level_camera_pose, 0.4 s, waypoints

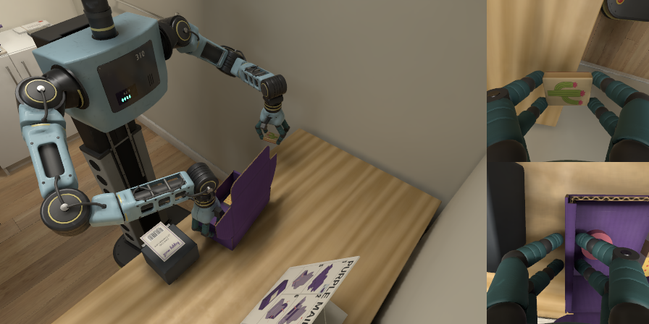R -108 807 528, 0 100 0, 52 0 85, 13, tips 18 -13 131, 19 16 131, -19 16 131, -19 -13 131. L 106 748 895, 4 100 7, -89 1 45, 49, tips 19 32 130, 19 -33 131, -19 -33 131, -19 33 131. Base. Camera 865, 0 70 71, 100 0 0
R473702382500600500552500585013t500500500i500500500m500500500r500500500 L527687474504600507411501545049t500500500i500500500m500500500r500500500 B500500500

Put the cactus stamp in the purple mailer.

R473696381500600500552500585024t500492500i500504500m500505500r500493500 L507686446506599510413500550035t500486497i500523494m500523494r500477494
